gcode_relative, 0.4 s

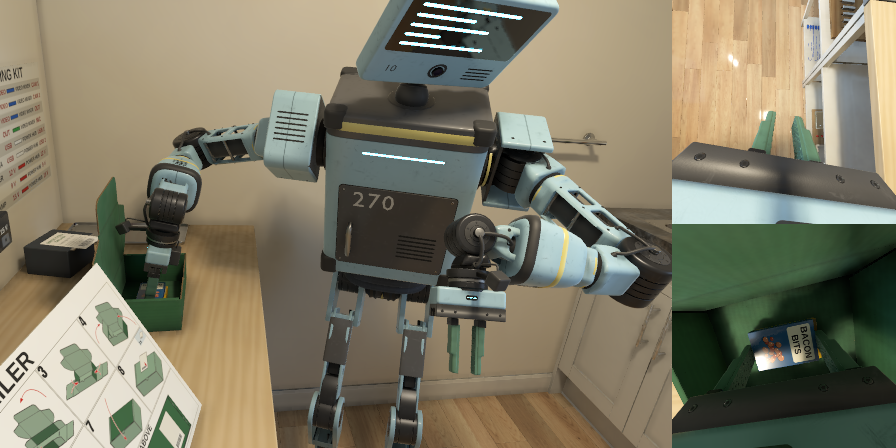R 236 -524 37, 8 -20 -98, -92 -39 0, 82. L 471 140 141, 50 7 -86, 14 -99 0, 24. Base. Camera 1122 -11 599, -93 -11 -36, -15 98 9

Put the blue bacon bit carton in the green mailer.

T1 G91 G1 X0.1 Y0.5 Z-0.3 A0.0 B0.1 C0.0 S97.4
